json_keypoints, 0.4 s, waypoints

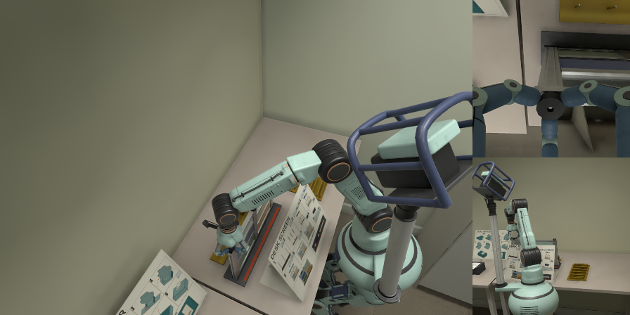R 445 243 249, 0 0 -100, -62 -79 0, 25, tips 0 -21 132, 17 10 132, -18 9 132. Base. Camera 213 721 1266, 24 -65 -72, -96 -27 -8
{"arm": {"points": [444.6, 242.8, 369.1, 458.5, 260.8, 249.1, 430.9, 225.6, 249.0], "thumb": [0.0, -21.1, 132.0], "index": [17.1, 9.9, 131.8], "middle": [-18.3, 8.6, 132.3]}, "base": [0.0, 0.0, 0.000]}

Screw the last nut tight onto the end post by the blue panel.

{"arm": {"points": [445.6, 242.3, 368.7, 442.0, 268.5, 248.8, 449.1, 216.8, 248.6], "thumb": [0.0, -24.2, 131.9], "index": [20.4, 11.6, 131.8], "middle": [-21.6, 11.8, 132.2]}, "base": [0.1, 0.0, 0.000]}
